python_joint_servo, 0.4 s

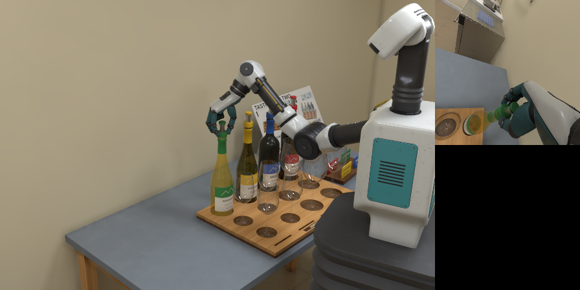R joints 56 17 77 41 -105 -35, 613 -282 328, 0 0 -100, 72 70 0, 24, tips 15 26 124, 25 64 126, 5 65 125, -10 43 56, -22 42 51. Torso joints 403. Base. Camera -185 1196 989, 45 -81 -39, -87 -48 0
arm.servo_j([0.983, 0.292, 1.339, 0.710, -1.825, -0.619])
arm.gripper.move(0.024)
arm.move_thumb(0.015, 0.026, 0.124)
arm.move_index(0.025, 0.064, 0.126)
arm.move_middle(0.005, 0.065, 0.125)
arm.move_ring(-0.010, 0.043, 0.056)
arm.move_little(-0.022, 0.042, 0.051)
torso.move(0.403)
base.move(0.000, 0.000, 0.000)

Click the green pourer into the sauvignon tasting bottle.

arm.servo_j([0.986, 0.292, 1.350, 0.712, -1.839, -0.610])
arm.gripper.move(0.009)
arm.move_thumb(0.020, 0.064, 0.107)
arm.move_index(0.021, 0.043, 0.118)
arm.move_middle(0.005, 0.047, 0.117)
arm.move_ring(-0.010, 0.044, 0.056)
arm.move_little(-0.021, 0.041, 0.052)
